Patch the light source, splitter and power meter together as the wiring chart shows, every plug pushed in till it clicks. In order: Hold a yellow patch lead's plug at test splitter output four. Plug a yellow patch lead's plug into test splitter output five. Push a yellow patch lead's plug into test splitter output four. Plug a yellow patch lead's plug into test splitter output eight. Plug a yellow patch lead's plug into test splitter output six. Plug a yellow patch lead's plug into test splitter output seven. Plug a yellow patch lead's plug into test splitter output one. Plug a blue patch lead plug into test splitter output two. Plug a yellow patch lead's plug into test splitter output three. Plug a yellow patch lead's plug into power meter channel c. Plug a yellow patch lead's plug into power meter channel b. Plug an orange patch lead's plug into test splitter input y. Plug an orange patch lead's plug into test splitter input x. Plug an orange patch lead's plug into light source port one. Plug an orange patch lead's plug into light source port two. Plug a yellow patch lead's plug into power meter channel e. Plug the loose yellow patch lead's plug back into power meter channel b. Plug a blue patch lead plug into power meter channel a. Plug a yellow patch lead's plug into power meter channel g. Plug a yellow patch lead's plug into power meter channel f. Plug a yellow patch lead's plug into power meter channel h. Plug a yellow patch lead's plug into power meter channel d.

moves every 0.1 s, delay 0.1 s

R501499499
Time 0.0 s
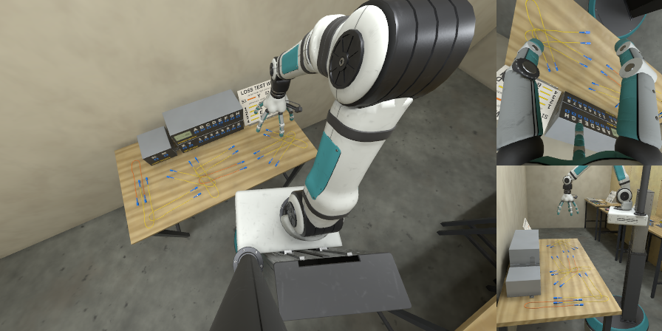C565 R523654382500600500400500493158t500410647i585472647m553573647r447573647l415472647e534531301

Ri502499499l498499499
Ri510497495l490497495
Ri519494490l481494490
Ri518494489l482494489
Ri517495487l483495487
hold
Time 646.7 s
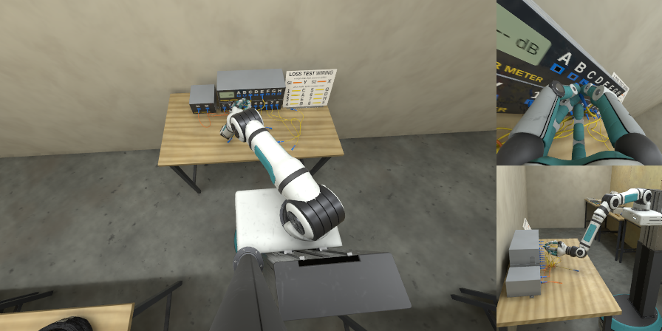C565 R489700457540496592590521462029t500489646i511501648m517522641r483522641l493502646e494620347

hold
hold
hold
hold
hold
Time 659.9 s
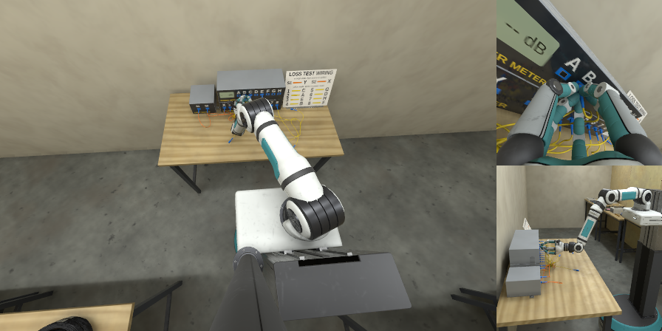C565 R490701464515503599598513485016t500488647i510500645m510514648r489514647l493501643e503613352

Rm496495499r504495499
Rt500503499m496494499r504495499
Rt500504499m496494498r504494499
hold
hold
Rt500502498m496492496
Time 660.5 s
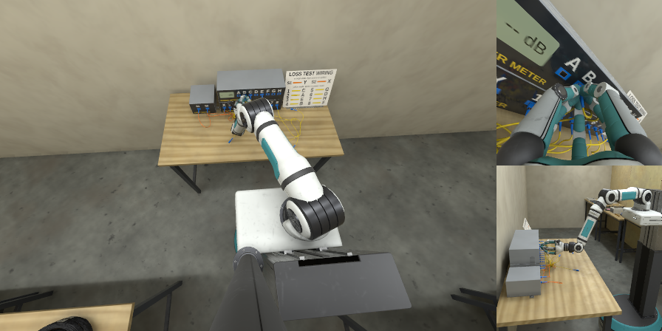C565 R490701464515503599598513485008t500491648i510499645m507511648r492512649l493500643e503613352

Rt500503497m495490495r503495497
Rt500504496m495489495
Rt500506496m495489494
R501498502t500507496m495488493
R500498504t500508496m494487492
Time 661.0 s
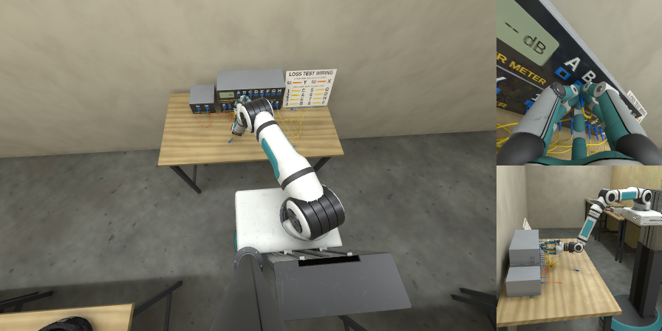C565 R490701464515503599598513484007t500491646i510499645m506509648r492511649l493499644e503613352

R500498505
R500498507
R500498508t500501501m497495497
Rt500502501m496492495
Rm495489494
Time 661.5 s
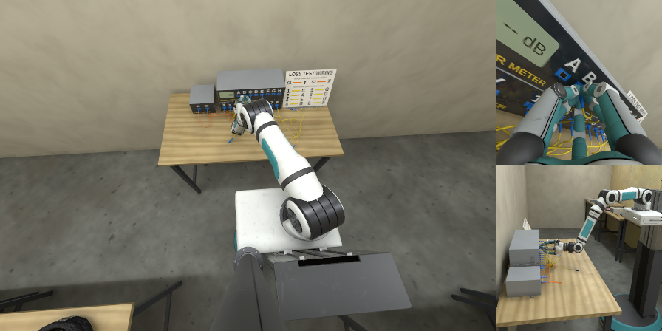C565 R489701466515503599598513484007t500491647i509499644m506510648r492511649l493500643e503614353

Rt500503499m495487492
Rt500504498m495486492
Rt500505496m496486492
R501497508
R501497509
R501498509
R500497507
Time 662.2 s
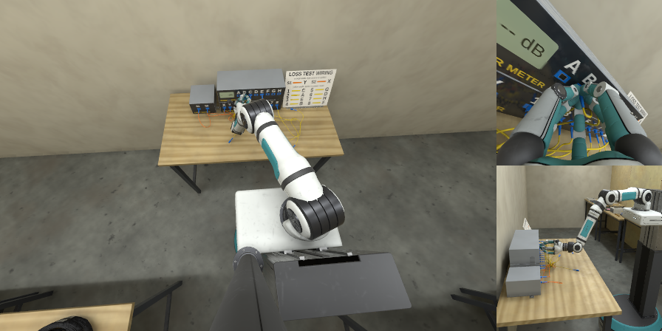C565 R489700466515503599598513484007t500491647i509498645m506509648r492511649l493500643e503614352

hold
hold
R501498504
R501498502
R501499499
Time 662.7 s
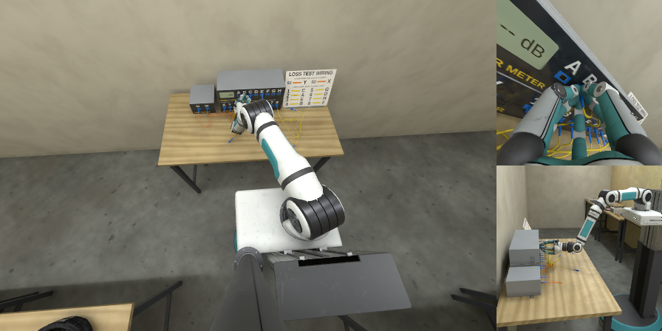C565 R489700467515503599598513484007t500491647i510498645m507509648r492511649l493500643e503614353

R501499497
hold
hold
Rt500493500i505498500m504505501r496505501l494498501
Rt500491500i506498500
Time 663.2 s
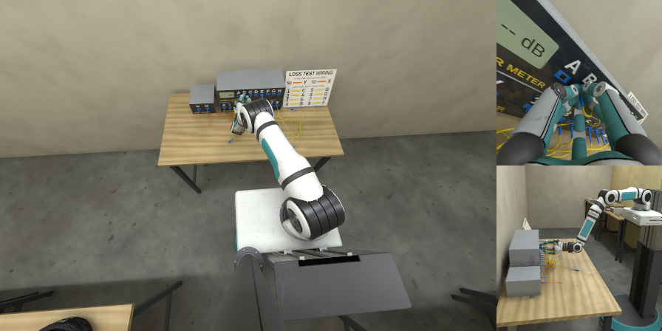C565 R489700465515503599598513485007t500490647i510498645m507509647r492511649l493499643e503614352

Rt500491499i506498500m504505500r496505500l494498500
Rt500494500i506498500m504505500r496505500l494498500
Rt500499500i506498500m503506500r496505500l494497500
R501499499i506498501m503506500r496505500l491496503
Ri504498502m503506500r497505500l493497503
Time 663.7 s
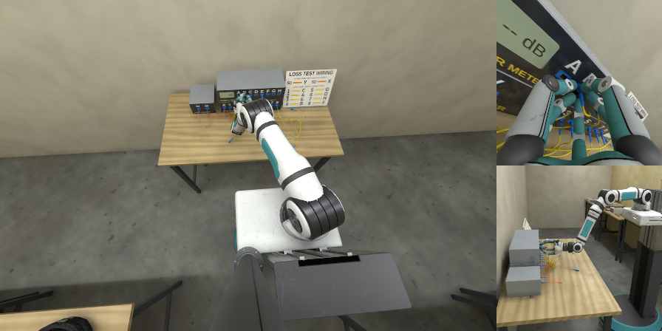C565 R489700465515503599598513485025t500480647i518495645m512515648r487517649l485496643e503613352

Rt500501500m504505499r497505499
Rm504505499r497505499
Rm503504499r497505499
Rm502503500
Ri499500500
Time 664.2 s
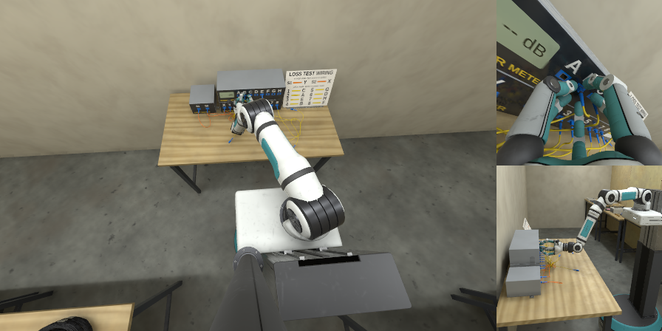C565 R489701465515503599598513485034t500482647i522493647m517523646r484522647l479494646e503613352

R501498497500500501500r499502500
R502498489500500503500
R503497479500500505500
R503495475500500507500
R503496475500500507500
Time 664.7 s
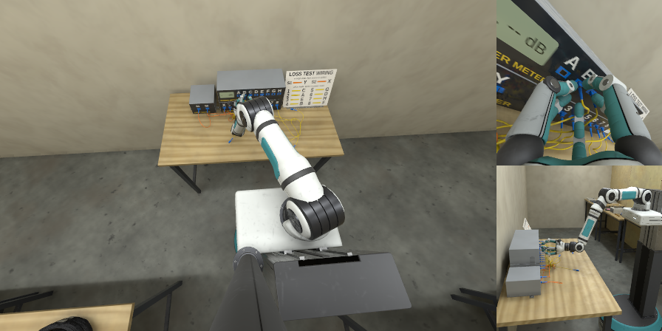C565 R490700461515504599597516485036t500482647i521493647m518524647r482524646l479493646e502610351

R503496475500500506500
R502496476499501507500
R501495480498502511500
R501494484496503515500
R501493487494504516500
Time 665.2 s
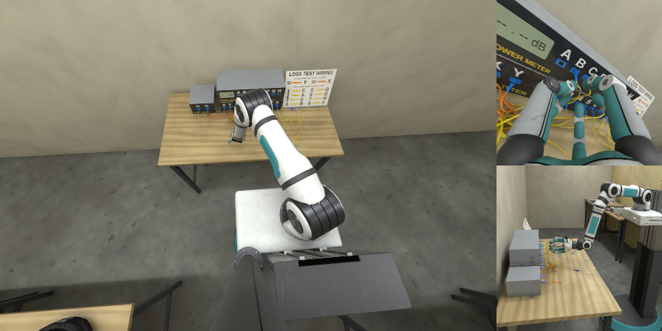C565 R490699448515508599594531483037t500482647i521493647m518524647r482525647l479493646e500600349

R501493489494504515500
R501495493497502510500
hold
hold
R501499499
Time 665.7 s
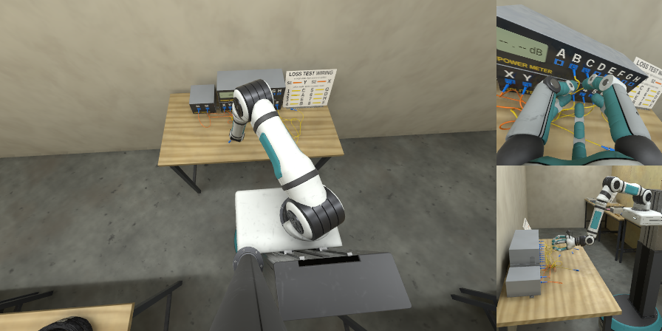C565 R490697444517518597584548477037t500482647i521493647m518524647r482525647l479493646e499592347

hold
hold
hold
hold
hold
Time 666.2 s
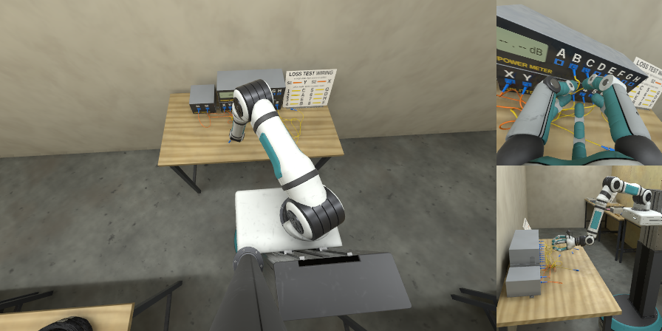C565 R490697444517518597584548477037t500482647i521493647m518524647r482525647l479493646e499592347

hold
hold
hold
hold
hold
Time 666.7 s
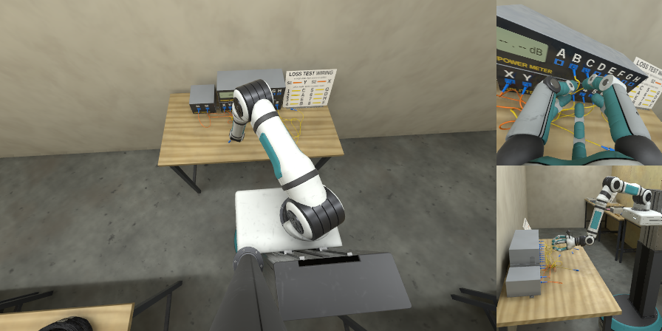C565 R490697444517518597584548477037t500482647i521493647m518524647r482525647l479493646e499592347

hold
hold
hold
hold
hold
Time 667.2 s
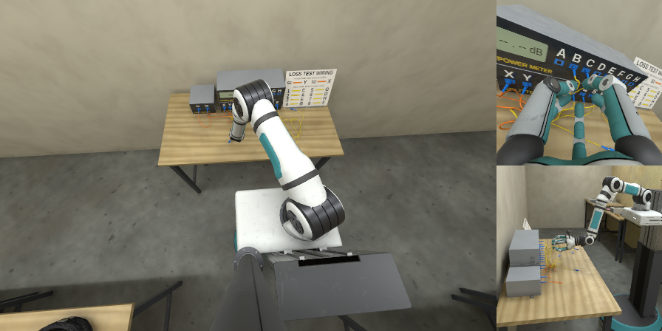C565 R490697444517518597584548477037t500482647i521493647m518524647r482525647l479493646e499592347

hold
hold
hold
hold
hold
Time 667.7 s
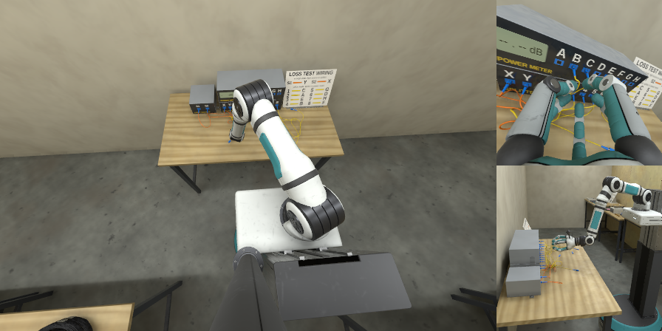C565 R490697444517518597584548477037t500482647i521493647m518524647r482525647l479493646e499592347

hold
hold
hold
R502491485493505521500
R502483470485509541500
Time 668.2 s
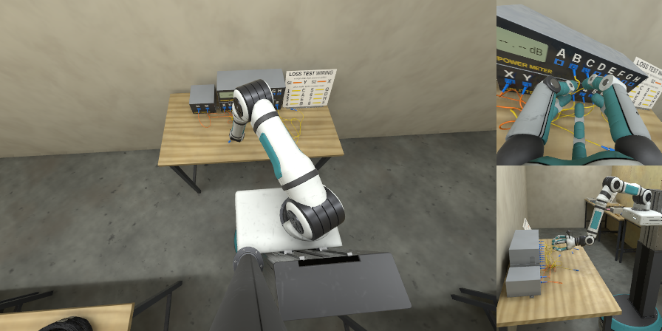C565 R490697444517518597584548477037t500482647i521493647m518524647r482525647l479493646e499592347

R502479464483510547500
R504482465484510546500
R504485470485509542500
R503487474486508536500
R503492483491505522500
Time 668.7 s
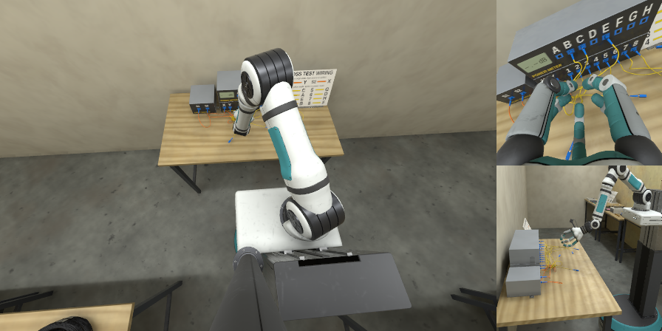C565 R490689427503552585522583449037t500482647i521493647m518524647r482525647l479493646e507563336

R502496492496502509500
hold
hold
R497504498500504503500t500493501i518495505m506508500r495507500l483494506
R494509496499510506500t500479495i579475493m505507495r495507495l422474493
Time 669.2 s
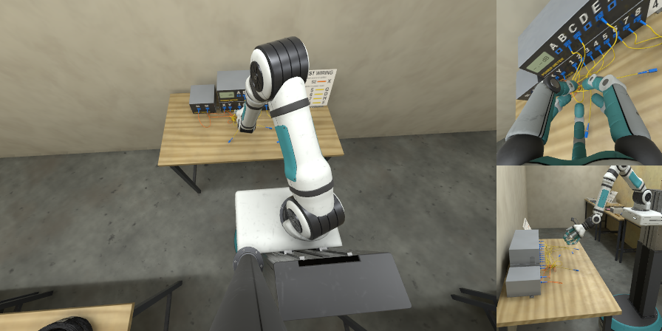C565 R490688423496559581503581441037t500482647i521493647m518524647r482525647l479493646e511558333

R492511495499517510500t500484490i588472481m502503490r498503490l412471481
R492510494500523514500t500494487m498497488r502497488
R493510494501526516500t500504491m496494491r504494491
R493510495501526516500t500508495m495493495r505493495
R493510496502526515500m494492498r506492498
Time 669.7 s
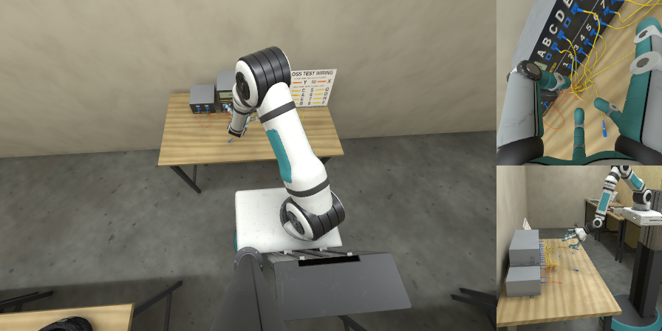C565 R487694420510560579466577446048t500468634i609465632m519526634r481526634l390464632e502563334

R493510495502526515500m497495499r503495499
R493509495502526515500t500503500m497496500r503496500
R494508496502526515500t500505500m497497500r503497500
R494509496502526515500t500501500m500501500r500501500
R494508496503526516500t500504498i499500502m498497498r502497498l502501502
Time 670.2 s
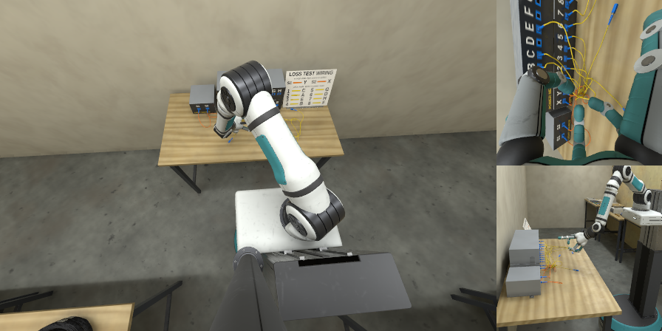C565 R483699418530563572426563477030t500476633i612464629m513518633r487518633l387463629e493571333

R495508496503526516500t500501500i501499500m499499500r501499500l499500500
R495508496502526515500t500501500m500499500r500499500
R495507496502526515500t500504498i497501502m498497498r502497498l502500501
R495507497502526515500t500501501i500501500m500499501r500499501l501500500
R495507497501526515500t500501500i501500499m500499500r500499500
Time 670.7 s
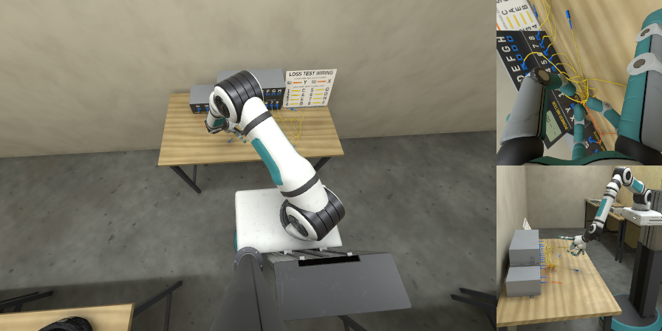C565 R480705416543570556410538522025t500479632i611464631m512516632r488516632l388464630e489577334

R495507497501526515500t500503499i501499499m498497499r502497499l499500499
R496507497500526515500t500500501i502499498m500501501r500501501
R496507497500526515500i504499496
R496507497500526514500m501502501r499502501
R496506497499527514500
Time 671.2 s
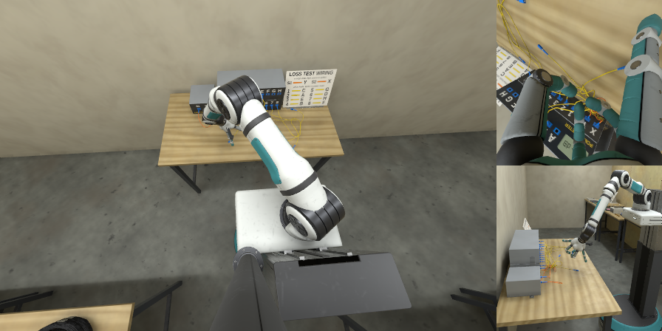C565 R477710414545582535425513565022t500480632i609465633m511515632r489515632l393465634e490582337

R496506497498527514500i502499498
R497507497498527514500
R497507497497527514500
R497506497496526513500i504499496
R498507498495526513500
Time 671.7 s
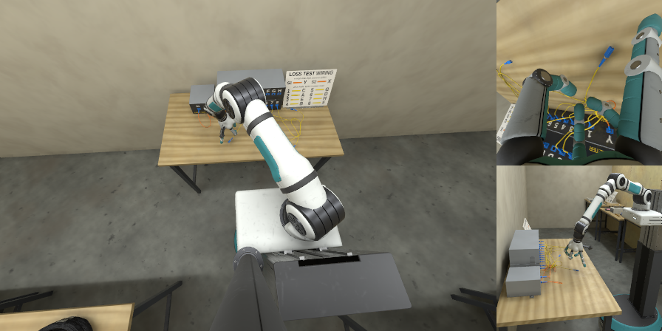C565 R473714412534593512465501594024t500480633i609465632m512516632r489516632l393465634e493587342

R497507498495527513500
R497507497495527513500
R497507497494527512500
R498506497493527512500
R498507497492527512500
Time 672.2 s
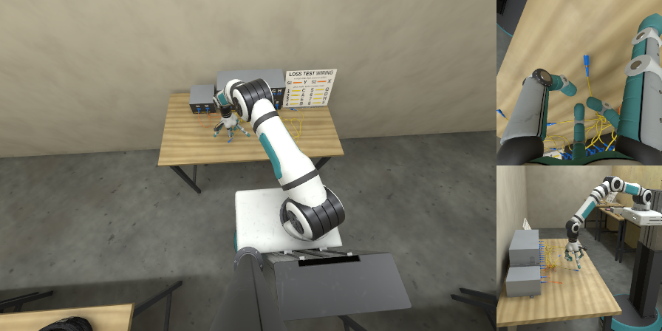C565 R470719411512599490515508599024t500480633i610465632m512516632r489516632l393465634e499592347

R498508496491526512500
R497508496491525511500
R496509496493518508500
R495509496496510505500
R496506496498504503500
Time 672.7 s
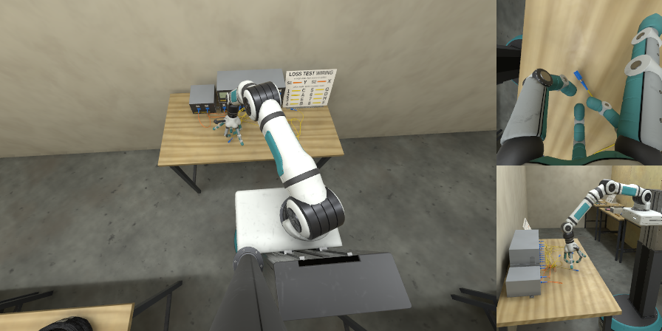C565 R467724409485596476553528580024t500480633i610465632m512516632r489516633l393465634e506597351

hold
hold
R502499499
hold
hold
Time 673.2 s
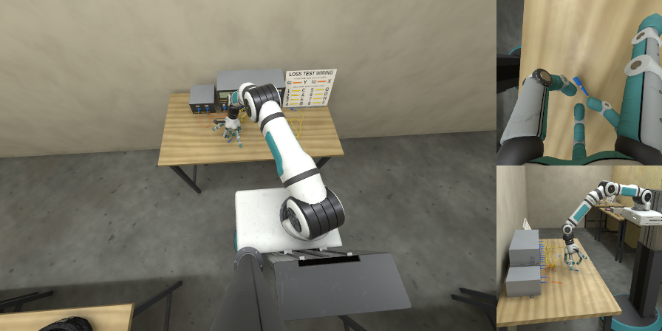C565 R466725408482595475555531577024t500480633i610465632m512516632r489516632l393465634e506599352

R502508498500499500500
R502517498500498500500
R502521498500497500500
R502518499
R502514499500499500500
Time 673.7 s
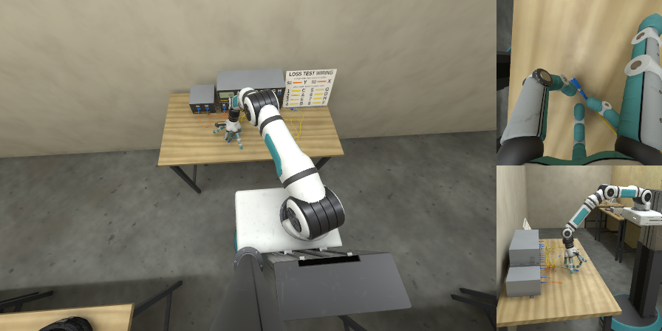C565 R466733408483595474553531579024t500480633i610465632m512516632r489516633l393465634e506605352

R501510499
hold
hold
hold
Rt500502500i503499497m499498500r501498500l494498495
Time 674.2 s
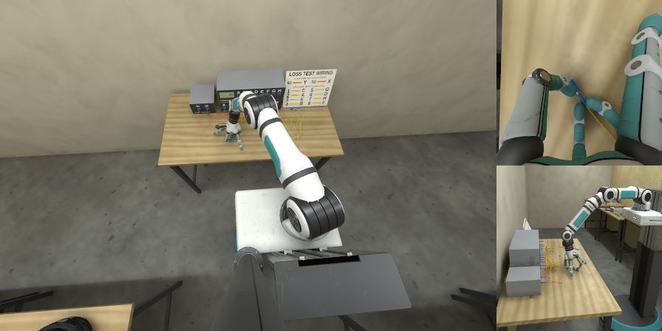C565 R466736408483595474553531579024t500480632i610465632m511516632r489516632l393465634e506609353

Rt500504500m498496500r503496500
Rm497496500
Rt500504501m497496500r503496500
Rt500501500m499500500r500499500
Rt500502498i501499499m498499498r501498498l500500499
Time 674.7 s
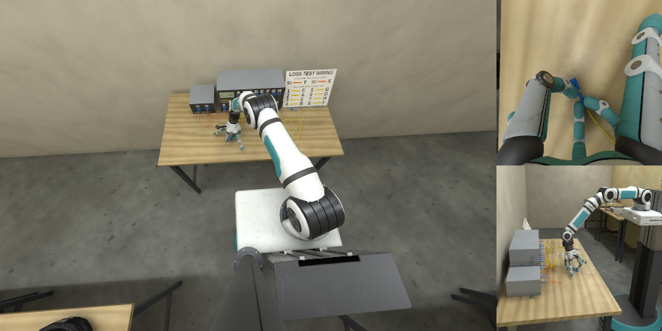C565 R466736408483595474553531579014t500485632i610465632m509512632r491512632l389464631e506609353

Rt500503498i497501502m498498498r502498498l504501503
R501500498t500503498i494502505m497497498r503497498l507502506
Ri494502505l506502505
Rt500502499i494502505l504501503
Ri494502505l503501502
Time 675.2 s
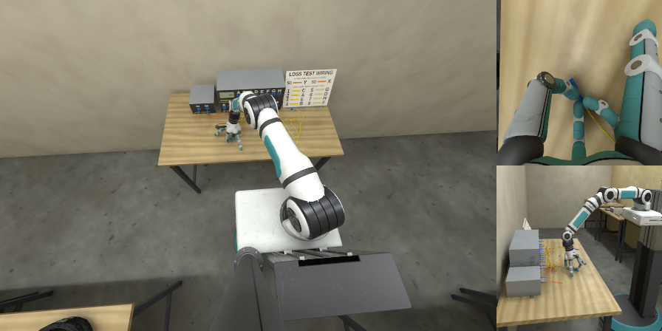C565 R466736408483595474553531579011t500486631i605466636m509511632r492510632l397466638e506609353

Ri496501503
Rl501501501
Rl503501502
Rl503501502
R501498498t500503498l501500500
R501495498r503498498l501500500
R501485499m497497498l502501501
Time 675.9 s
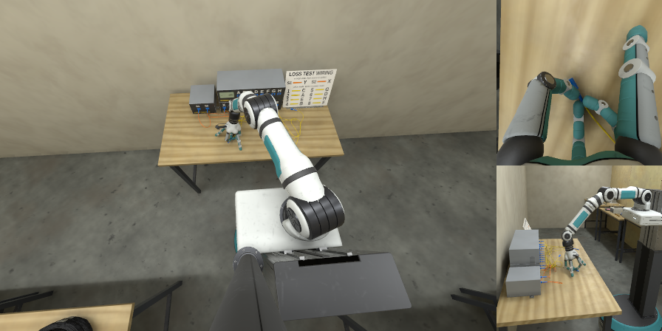C565 R466736408483595474553531579011t500487631i600468640m509511632r492510632l402468641e506609353

R501468499l504501502
R501462499t500502499l505502503
R501476499
Rm497498498l503501502
hold
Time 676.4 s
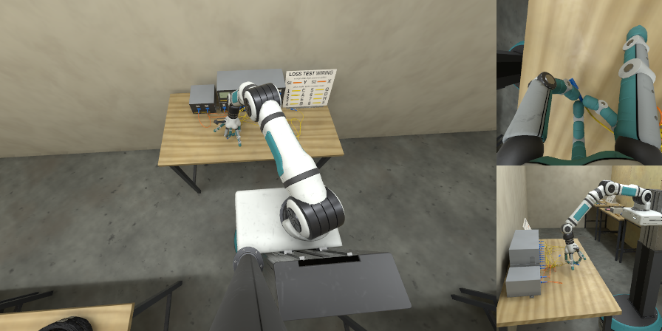C565 R466724408483595474553531579010t500487631i600468640m509510632r491510632l407470644e506598352

Rl500500499
Rt500501499i501500499r503499498l498499499
Ri499500500l500500499
Ri501500499l514505506
Ri487504507l514505506
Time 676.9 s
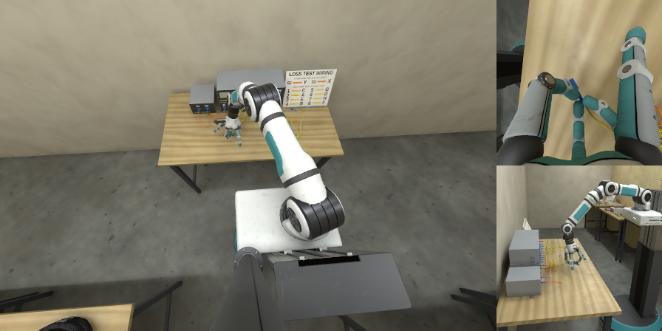C565 R466724408483595474553531579010t500487631i598468641m509510632r491510632l407470644e506599352

Ri486504507l515505505
Ri486505507l515505504
Ri486505506l515505504
Ri485505505l515505503
Ri485505504l515505502
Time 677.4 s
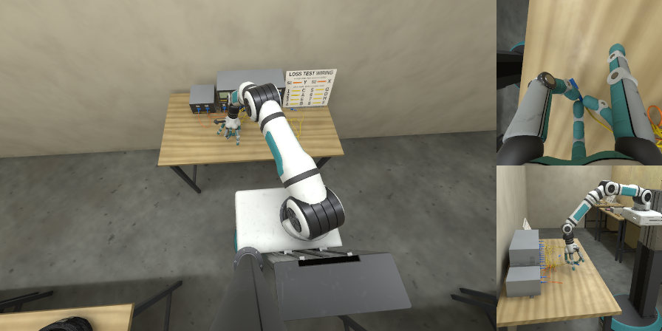C565 R466724408483595474553531579010t500487631i577475652m509510632r491510632l430478652e506599352

Ri485505503l515505501
Ri485505502l515505500
hold
Ri484505501l515505499
Ri484505500l515504498
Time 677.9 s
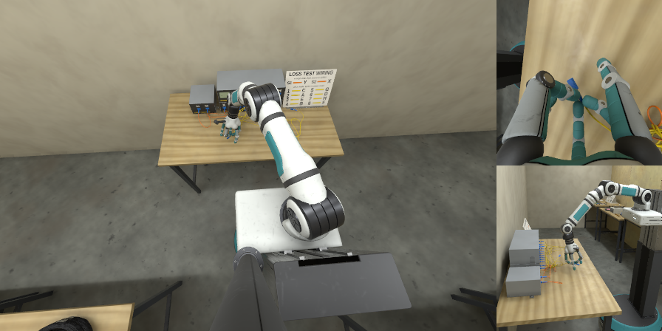C565 R466724408483595474553531579009t500489630i555482657m508510632r491509632l452485653e506599352

Ri506498499l509503498
Ri488504499l514504497
Ri487504498l512504497
Rl511504497
Ri491503498l511503497
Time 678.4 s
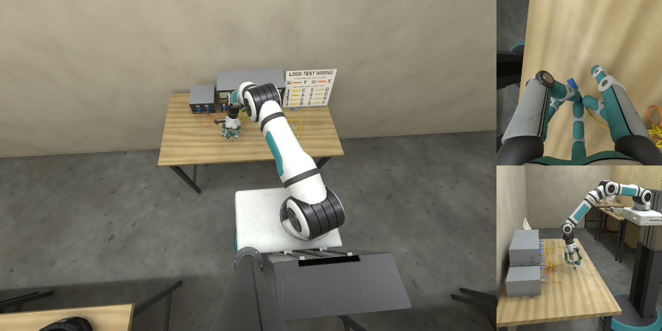C565 R466724408483595474553531579009t500488630i539488657m508510632r491509631l472491650e506599352

Ri492502498l510503497
Ri493502498
hold
hold
hold
